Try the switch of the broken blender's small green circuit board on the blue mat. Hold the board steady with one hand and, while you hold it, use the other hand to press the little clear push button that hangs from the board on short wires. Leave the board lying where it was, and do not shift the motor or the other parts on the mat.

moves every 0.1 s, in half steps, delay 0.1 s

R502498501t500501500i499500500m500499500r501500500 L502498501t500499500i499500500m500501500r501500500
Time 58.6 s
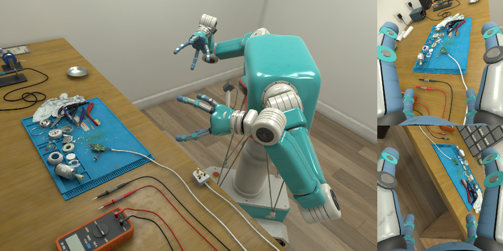C538 R517633535469537412406501534126t500427623i572500623m500572623r428500623e546669626 L514620408416530545534464587126t500573623i573500623m500427623r427500623e605658372

R499498497502500501500t500509500i491500500m500491500r509500500 L496500499505498498500t500491500i491500500m500509500r509500500
R492500493504500501500t500512500i488500500m500488500r512500500 L486504497514496492500t500488500i488500500m500512500r512500500
R485502490506500502500t500511499i489500499m500489499r511500499 L475510497523496485500t500489500i489500500m500511500r511500500
R480504486509500504500t500508499i490500499m500490499r510500499 L469514496529494481500t500492500i489500500m500511500r511500500
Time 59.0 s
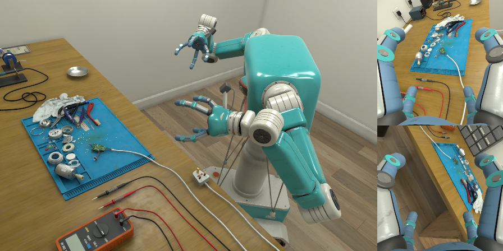C538 R515634534469538413406500534111t500438624i562500624m500562624r438500624e545668625 L512621408416530546531457585112t500563623i563500624m500437624r437500624e604657371

R478506485510500506500t500506500i489500500m500489500r511500500 L461518495535492477500t500494500i489500500m500511500r511500500
R477506482510500506500t500505500i488500500m500488500r512500500 L456524498539492472500t500495500i489500500m500511500r511500500
R475506482511500504500t500505500i488500500m500488500r512500500 L452526501540492470500t500495500i489500500m500511500r511500500
R473506481511500504500t500506500i488500500m500488500r512500500 L452526503538492468500t500494500i489500500m500511500r511500500
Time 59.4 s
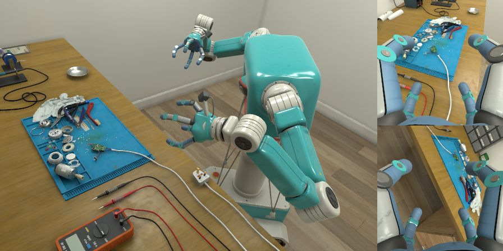C538 R510635530467543416406494534090t500446623i549500623m500549623r451500623e542665623 L503626408420533550516431570092t500555624i550500623m500450623r450500623e601654370

R474508483513502505500t500508500i488500500m500488500r512500500 L450528506537492465500t500492500i490500500m500510500r510500500
R476510484513502505500t500509500i488500500m500488500r512500500 L450530508535492465500t500491500i495500500m500505500r505500500
R476508484510500506500t500509500i488500500m500488500r512500500 L450530513532494463500t500491500i496500500m500504500r504500500
R477508482510500506500t500511500i488500500m500488500r512500500 L450530517531494460500t500492500e459446490
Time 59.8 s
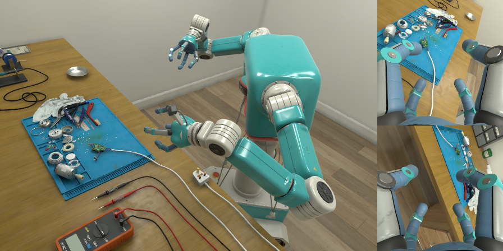C538 R504638526465550421407487533067t500455623i536500623m500536623r464500623e537661619 L491633409427539556490413548073t500545624i540500624m500460624r460500624e594647367

R477508482513500505500t500512500i488500500m500488500r512500500 L449530521529492460500t500492498i484500496m500516496r516500496
R476510484513500505500t500512500i488500500m500488500r512500500 L448532523526492456500t500498500i499500500m500501500r501500500
R478510485511500504500t500512500i487500500m500487500r513500500 L449530525523492458500i503500500m500497500r497500500
R480510486511500504500t500512500i494500500m500494500r506500500 L455528527518492460500
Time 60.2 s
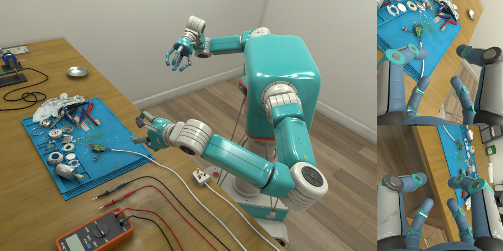C538 R498641523463555425407480532039t500469623i522500624m500522624r478500624e534658616 L480641414438549561459413528059t500538623i533500622m500467622r467500622e583635366

R480508486510500506500t500512500i494500499m500494499r506500499 L460526525515494463500
R480508486510500506500t500507499i495500498m500495498r505500498 L467522519510494469500
R482510486509500504500t500511495i480500490m500480490r520500490 L475518514507492472500e454482512
R484508487509502504500t500504500i499500500m500499500r501500500 L476518516505492472500
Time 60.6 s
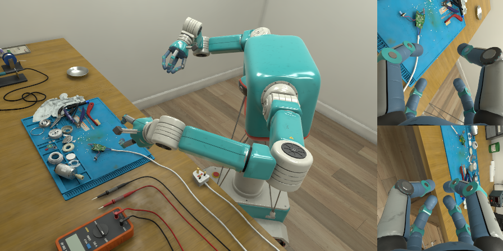C538 R493643520461560430408474530018t500482623i514500622m500514622r486500622e531655612 L472647419449558563436425517065t500539624i538500623m500462623r462500623e571620369

R483508489509500506500t500511495i487500492m500487492r513500492 L472522521503492471500
R483510489509500506500t500499502i507500503m500506503r493500503 L471522525502490467500
R482510486509500504500t500504498i494500497m500493497r506500497 L467526528500486461500
R479510483511500504500t500495503i507500504m500506503r493500504 L462528530496482455500
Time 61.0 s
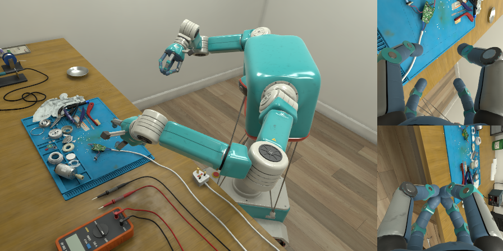C538 R489646517458563434409470528007t500489621i508500620m500509621r492500620e529654609 L466652423460568561419443510065t500539624i539500623m500461623r461500623e559625372

R477512482513500505500t500497502 L460528531492480454500
R479514483513500505500 L462524530487476456500
R479512483510500506500t500499501 L464520525483472461500
R477512482510500506500 L466518521480470464500
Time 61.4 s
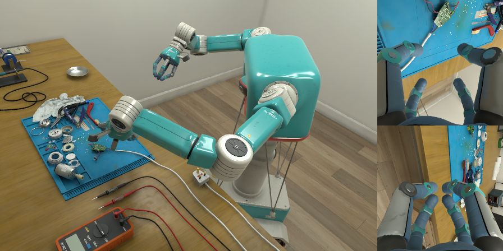C538 R484650513456567440410464525014t500486623i513500623m500513622r487500623e527651605 L457659429476583550404474497065t500539624i539500623m500461623r461500623e540629381

R476514480513502505500 L469516518478468468500
R476514480513502505500 L471514514477466472500
R478514480510500506500 L472510511473464475500
R478514480510500506500 L474508507472462478500
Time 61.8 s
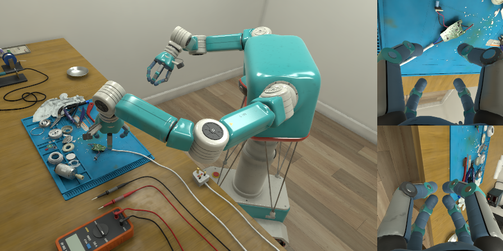C538 R478653509453571447412458522015t500486623i514500623m500514623r486500623e524648599 L450664432487595530403495475065t500539624i539500623m500461623r461500623e526628394

R479514481510500506500 L475504503474464483500
R481512482509500504500 L480500501477468489500
R484508487507500503500 L485496500479472494500
R489506489506500502500 L487496499483476495500
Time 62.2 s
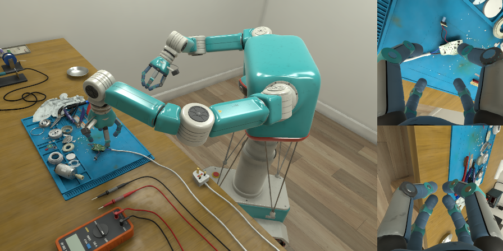C538 R473657505451573452413454519015t500486623i514500623m500514623r486500623e523646593 L445665432493599509413498451065t500539624i539500623m500461623r461500623e517624406

R493504491504500501500 L492498499488484497500
R496502494503500503500 L496498500492490499500
R499498497
R500496500500500500500
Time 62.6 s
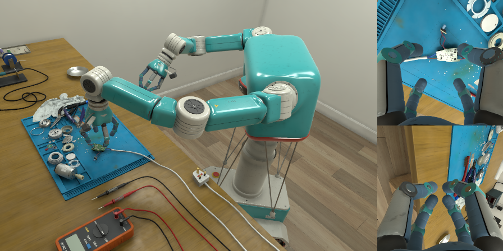C538 R471658503449573454414452518015t500486623i514500623m500514623r486500623e523646591 L443665432495600499419495442065t500539624i539500623m500461623r461500623e514623411

hold
hold
hold
hold
R504494500 L503496499
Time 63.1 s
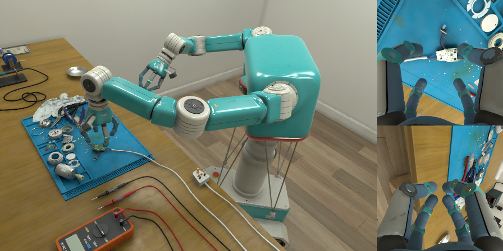C538 R471658503450573454414452518015t500486623i514500623m500514623r486500623e522646591 L443665432495600499419495442065t500539624i539500623m500461623r461500623e514623412

L503494499
hold
L502496501
hold
hold
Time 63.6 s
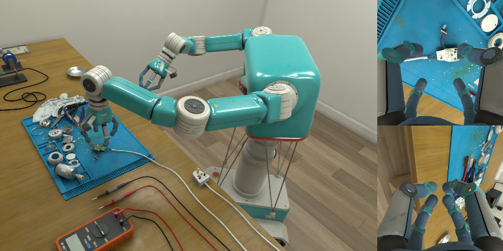C538 R471658503450573454414452518015t500486623i514500623m500514623r486500623e522645591 L443665432495600499419495442065t500539624i539500623m500461623r461500623e514623411

L497512507501498498500
L490534515500498494500
L486548520500500494500
L486550518500500494500
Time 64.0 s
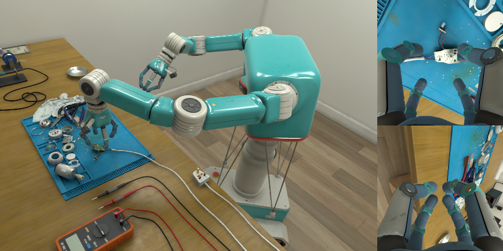C538 R471658503450573454414452518015t500486623i514500623m500514623r486500623e522645591 L441670434498600500419498441065t500539624i539500623m500461623r461500623e513624415

L491546512
L495536507
L499526502
L502518501
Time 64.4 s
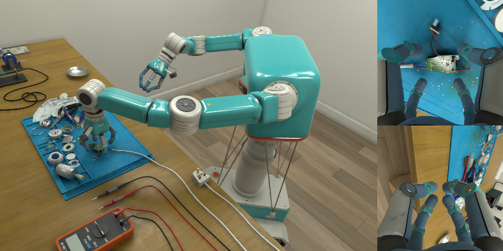C538 R471658503450573454414452518015t500486623i514500623m500514623r486500623e522645591 L439680436500600500419500441065t500539624i539500623m500461623r461500623e510629421

L502512501
L500508500
hold
hold
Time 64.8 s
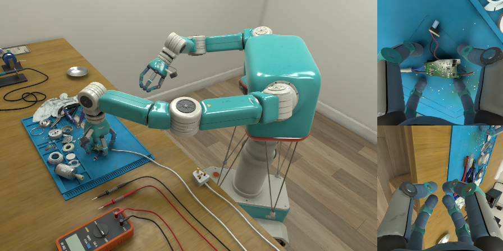C538 R472658504449573454414452518015t500486623i514500623m500514623r486500623e522645591 L439682436500600500419500441065t500539623i539500623m500461623r461500623e510630421

Lt500499500i500500501
hold
Lt500498500i499500501m500501501r501500501
L500504500t500494500i495500501m500505501r505500501
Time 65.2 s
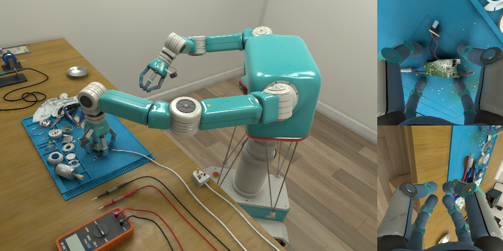C538 R472658504450573454414452518015t500486623i514500623m500514623r486500623e522646591 L439682436500600500419500441065t500539623i539500623m500461623r461500623e510630421

L499498502i495500500m500505500r505500500
L501496503t500494500m500505500r505500500
Lt500494500i494500500m500506500r506500500
L503496499t500494500i495500500m500505500r505500500
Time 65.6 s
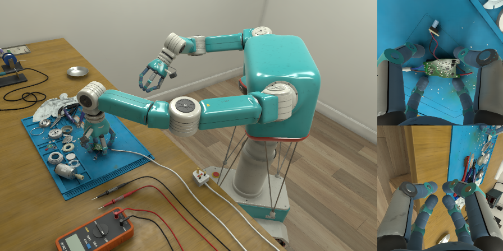C538 R471658503450573454414452518015t500486623i514500623m500514623r486500623e522646591 L439682437500600500419500441053t500532624i535500623m500466623r465500623e510630422

Lt500494500i495500500m500505500r505500500
Lt500494500i495500500m500505500r506500500
Lt500499500i495500500m500505500r501500500
Lt500500499i495500500m500505500
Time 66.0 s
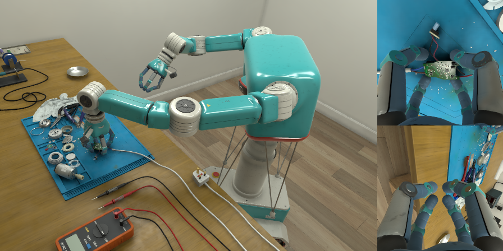C538 R471658503450573454414452518015t500486623i514500623m500514623r486500623e522645591 L439682437500600500419500441042t500527624i529500623m500472623r469500624e510630421

Li495500500m500505500
Li495500500m500505500
Li495500500m500506500
Li495500500m500501500
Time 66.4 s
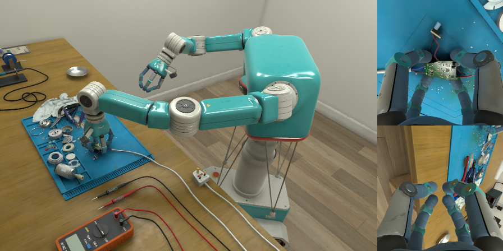C538 R471658503450573454414452518015t500486623i514500623m500514623r486500623e522645591 L439682437500600500419500441039t500528623i524500623m500476624r469500624e510630421

L500492500t500498499i497500499m500504498r504500499
L500484500t500495499i494500498m500508497r508500498
L504474500t500496499i495500497m500506497r506500498
L507468498i496500498m500505498
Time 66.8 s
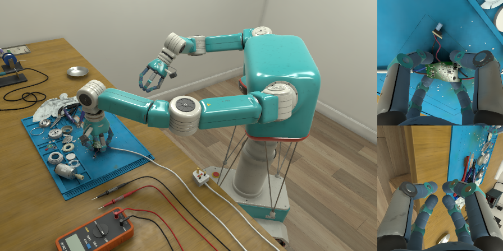C538 R471658504450573454414452518015t500486623i514500623m500514623r486500623e522645591 L439680437500600500419500441035t500526623i521500623m500479623r472500623e510629422

L507470498
L510472497i498500499r501500500
L510480497
hold
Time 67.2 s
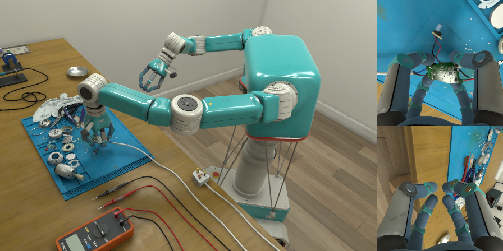C538 R471658503450573454414452518015t500486623i514500623m500514623r486500623e522645591 L441674436500600500419500441033t500526623i520500622m500480622r473500622e511627419

Li499500500
hold
L502496501
L506492517500504500500
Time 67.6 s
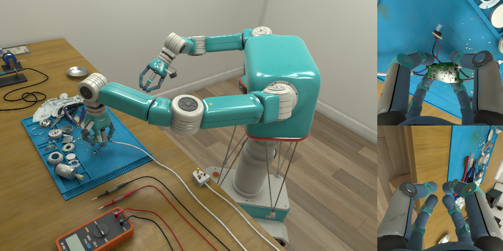C538 R471658503450573454414452518015t500486623i514500623m500514623r486500623e522645591 L441674436500600500419500441033t500526623i520500622m500480622r473500622e511626419

L512488541500512500500
L517484560500516500500
L521482573500516500500m501503499
L522482580500514500500
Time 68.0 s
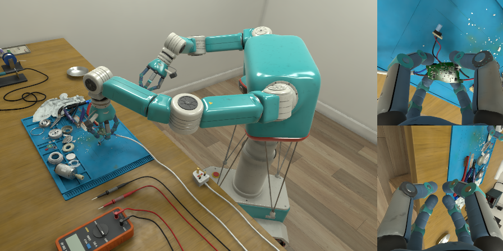C538 R471658503450573454414452518015t500486623i514500623m500514623r486500623e522645591 L443672446500600500414500448033t500526623i520500622m500480622r473500622e511626419

L522484582501514498500m501503499
L520486581501516498500m501503499
L522490582502516501500m501503499
L523496578502514501500m501503499
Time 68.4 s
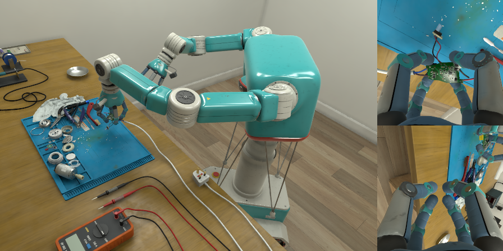C538 R471658503450573454414452518015t500486623i514500623m500514623r486500623e522645591 L448669464500600500409500459033t500526623i520500622m500480622r473500622e509625425

L520502575500516500500t500497499m501503499
L517510567500516500500m501503499
L516520558500514500500m501503499
L513528544500514500500m501503499
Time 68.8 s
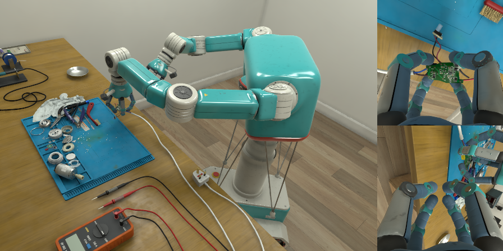C538 R471658504450573454414452518015t500486623i514500623m500514623r486500623e522645591 L452671480500600500405500470032t500525622i520500622m500480622r473500622e507626433

L509532532500516500500t500498499m501503499
L507530520500516500500m501503499
L505526510502514501500
L502520505502510501500m501503499
